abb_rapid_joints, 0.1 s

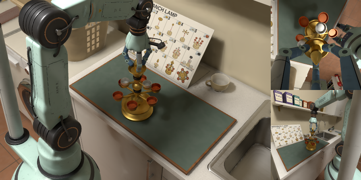R joints 1 -6 108 1 71 -171, 362 -6 272, 0 1 -100, -98 18 0, 35, tips 0 -26 147, 22 13 146, -22 13 147. Torso joints 291. Base. Camera -315 -627 1014, 53 49 -69, 68 -73 0
MoveAbsJ [1.3,-5.9,108.3,0.6,70.8,-170.8], vmax, fine, tool0;
g_MoveTo 35.4;
Set_thumb [0.0,-25.8,146.8];
Set_index [22.0,12.7,146.4];
Set_middle [-22.4,12.8,146.9];
Set_torso [290.9];
Set_base [0.0,0.0,0.0];

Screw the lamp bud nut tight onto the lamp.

MoveAbsJ [1.3,-5.9,108.4,0.6,70.8,-170.6], vmax, fine, tool0;
g_MoveTo 32.1;
Set_thumb [0.0,-19.9,146.8];
Set_index [17.1,9.8,146.3];
Set_middle [-17.3,9.8,146.9];
Set_base [-0.1,0.1,0.0];
